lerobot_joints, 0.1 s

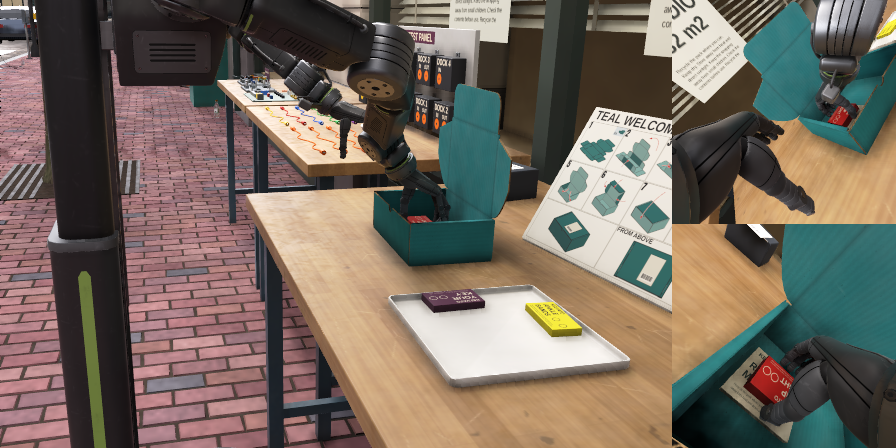R joints 70 1 -117 71 34 -58 102, 535 55 832, 0 0 -100, 100 0 0, 57, tips 13 4 104, 18 73 105, 3 74 105, -11 74 102, -23 74 92. L joints 73 72 -110 124 3 -31 79, 457 220 951, 24 -11 -97, -88 40 -26, 81, tips 13 10 103, 18 -88 105, 3 -90 105, -11 -90 102, -24 -88 86. Torso joints 824. Base. Camera 22 -1236 1236, 24 93 -29, 97 -24 1
{"right_j1.pos": 70.3, "right_j2.pos": 1.4, "right_j3.pos": -117.3, "right_j4.pos": 70.9, "right_j5.pos": 33.8, "right_j6.pos": -58.2, "right_j7.pos": 101.9, "right_grip.pos": 70, "right_thumb_x.pos": 12.9, "right_thumb_y.pos": 4.3, "right_thumb_z.pos": 104.4, "right_index_x.pos": 17.8, "right_index_y.pos": 73.4, "right_index_z.pos": 105.4, "right_middle_x.pos": 3.4, "right_middle_y.pos": 73.9, "right_middle_z.pos": 105.4, "right_ring_x.pos": -10.6, "right_ring_y.pos": 74.1, "right_ring_z.pos": 102.2, "right_little_x.pos": -22.8, "right_little_y.pos": 74.3, "right_little_z.pos": 91.9, "left_j1.pos": 72.6, "left_j2.pos": 72.3, "left_j3.pos": -110.2, "left_j4.pos": 124.3, "left_j5.pos": 2.9, "left_j6.pos": -31.5, "left_j7.pos": 78.6, "left_grip.pos": 100, "left_thumb_x.pos": 12.5, "left_thumb_y.pos": 10.2, "left_thumb_z.pos": 103.2, "left_index_x.pos": 17.8, "left_index_y.pos": -88.2, "left_index_z.pos": 104.6, "left_middle_x.pos": 3.0, "left_middle_y.pos": -89.6, "left_middle_z.pos": 105.0, "left_ring_x.pos": -11.0, "left_ring_y.pos": -90.0, "left_ring_z.pos": 102.4, "left_little_x.pos": -23.7, "left_little_y.pos": -87.9, "left_little_z.pos": 85.7, "t1.pos": 824.0, "forward.pos": 0.0, "left.pos": 0.0, "turn_left.pos": 0.0}

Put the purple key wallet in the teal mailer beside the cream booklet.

{"right_j1.pos": 75.8, "right_j2.pos": 3.6, "right_j3.pos": -116.1, "right_j4.pos": 78.4, "right_j5.pos": 37.5, "right_j6.pos": -62.0, "right_j7.pos": 101.5, "right_grip.pos": 70, "right_thumb_x.pos": 12.9, "right_thumb_y.pos": 5.2, "right_thumb_z.pos": 104.5, "right_index_x.pos": 17.8, "right_index_y.pos": 73.6, "right_index_z.pos": 105.4, "right_middle_x.pos": 3.4, "right_middle_y.pos": 74.2, "right_middle_z.pos": 105.4, "right_ring_x.pos": -10.6, "right_ring_y.pos": 74.3, "right_ring_z.pos": 102.2, "right_little_x.pos": -23.0, "right_little_y.pos": 76.0, "right_little_z.pos": 91.9, "left_j1.pos": 72.5, "left_j2.pos": 72.3, "left_j3.pos": -110.2, "left_j4.pos": 124.2, "left_j5.pos": 2.8, "left_j6.pos": -31.4, "left_j7.pos": 78.6, "left_grip.pos": 100, "left_thumb_x.pos": 12.6, "left_thumb_y.pos": 10.3, "left_thumb_z.pos": 103.2, "left_index_x.pos": 17.8, "left_index_y.pos": -89.1, "left_index_z.pos": 104.4, "left_middle_x.pos": 3.1, "left_middle_y.pos": -89.8, "left_middle_z.pos": 105.0, "left_ring_x.pos": -10.9, "left_ring_y.pos": -89.5, "left_ring_z.pos": 102.3, "left_little_x.pos": -23.5, "left_little_y.pos": -87.1, "left_little_z.pos": 86.2, "t1.pos": 824.3, "forward.pos": 0.0, "left.pos": 0.0, "turn_left.pos": 0.0}
